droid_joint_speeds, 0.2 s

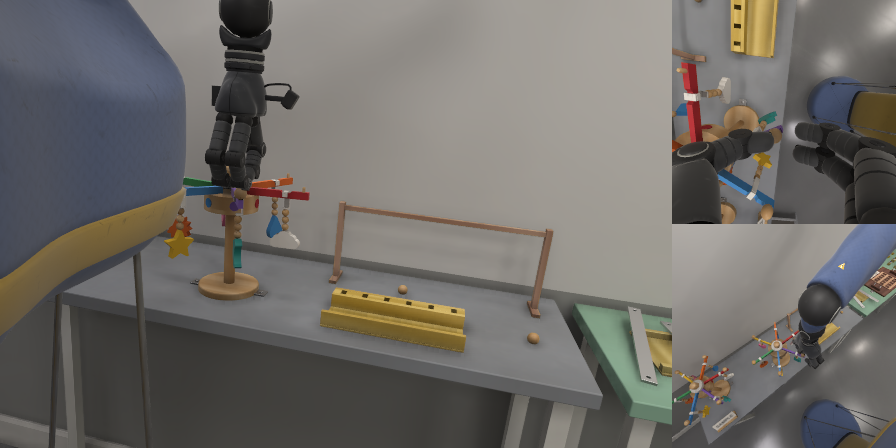R joints 111 26 -116 134 -66 3 10, 523 -72 244, 0 -1 -100, -100 -6 0, 22, tips 0 -23 158, 15 22 160, -15 22 161. Torso joints 780. Base. Camera -210 -390 404, 94 20 -26, 23 -97 9

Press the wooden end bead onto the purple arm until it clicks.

[0.00, 0.02, -0.04, 0.09, 0.05, -0.10, -0.77, 0.85, 0.000, 0.000, 0.000, 0.000, 0.000, 0.000, 0.000, 0.000, 0.000, 0.001, 0.000, 0.000, 0.00]
